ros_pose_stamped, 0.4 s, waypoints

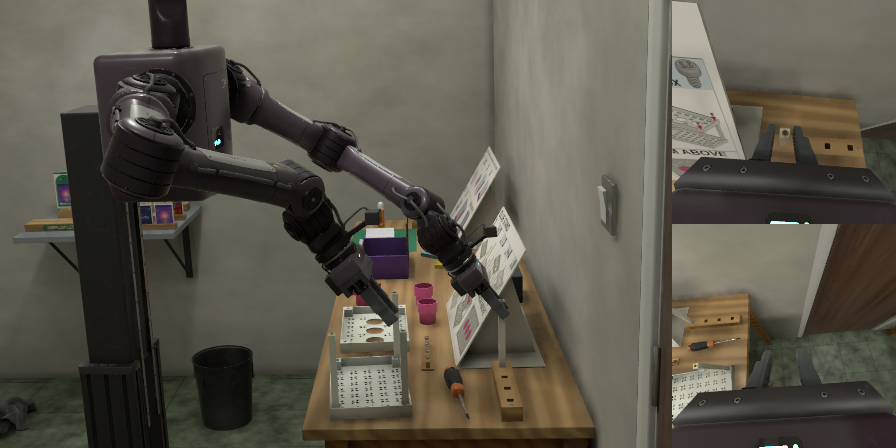R 467 -239 286, 60 3 -80, 5 -100 0, 34. L 662 155 156, 62 4 -79, 6 -100 0, 26. Base. Camera 610 -1667 787, -15 96 -23, 99 14 -5
right_pose: {position: {x: 0.4672, y: -0.2387, z: 0.2860}, orientation: {x: -0.947, y: -0.025, z: -0.320, w: 0.007}}
right_gripper: {position: 0.0336}
left_pose: {position: {x: 0.6616, y: 0.1550, z: 0.1558}, orientation: {x: -0.944, y: -0.028, z: -0.327, w: 0.012}}
left_gripper: {position: 0.0255}
base: {forward: 0.0000, left: 0.0000, turn_left: 0.000}

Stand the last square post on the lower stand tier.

right_pose: {position: {x: 0.4673, y: -0.2386, z: 0.2860}, orientation: {x: -0.947, y: -0.025, z: -0.320, w: 0.007}}
left_pose: {position: {x: 0.6620, y: 0.1550, z: 0.1593}, orientation: {x: -0.944, y: -0.028, z: -0.327, w: 0.012}}
left_gripper: {position: 0.0000}
